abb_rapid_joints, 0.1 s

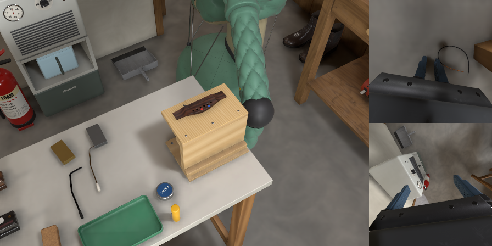R joints 118 21 -82 79 -67 111 -116, 767 2 1139, 0 0 -100, 0 100 0, 110. L joints 44 69 -124 86 45 -16 -54, 301 655 40, 0 0 -100, 92 -38 0, 20. Torso joints 362. Camera 726 1457 1867, -18 -55 -81, -93 36 -3
T_ROB_R: MoveAbsJ [117.8,20.9,-82.3,78.7,-66.7,111.1,-116.0], vmax, fine, tool0;
T_ROB_R: g_MoveTo 110.0;
T_ROB_L: MoveAbsJ [44.3,69.2,-123.7,86.5,44.7,-16.5,-54.3], vmax, fine, tool0;
T_ROB_L: g_MoveTo 19.7;
Set_torso [361.8];

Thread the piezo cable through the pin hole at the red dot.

T_ROB_L: MoveAbsJ [44.9,68.5,-124.5,85.7,45.9,-16.0,-55.4], vmax, fine, tool0;
